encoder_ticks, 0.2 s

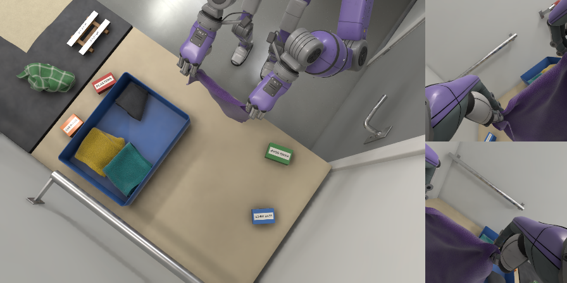R joints 134 29 -109 111 54 -76 95, 557 -56 320, 25 -3 -97, 96 -10 25, 1, tips 13 44 121, 21 59 125, 3 60 125, -12 54 122. L joints 70 24 -23 111 28 -93 23, 584 137 319, 29 -4 -96, -94 18 -29, 0, tips 16 -42 125, 22 -52 126, 3 -51 125, -12 -43 120. Torso joints 480. Base. Camera 844 153 1302, -13 -7 -99, -47 88 0
3571,2383,812,3310,2667,1182,3133,1,13,44,121,21,59,125,3,60,125,-12,54,122,2840,2325,1784,3310,2367,990,2310,0,16,-42,125,22,-52,126,3,-51,125,-12,-43,120,480,0,0,2048

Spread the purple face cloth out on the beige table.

3567,2356,818,3293,2668,1160,3153,0,18,64,111,20,43,118,4,50,121,-12,54,122,2858,2322,1786,3292,2361,964,2323,0,19,-75,109,18,-30,116,4,-42,120,-12,-43,120,480,0,0,2048
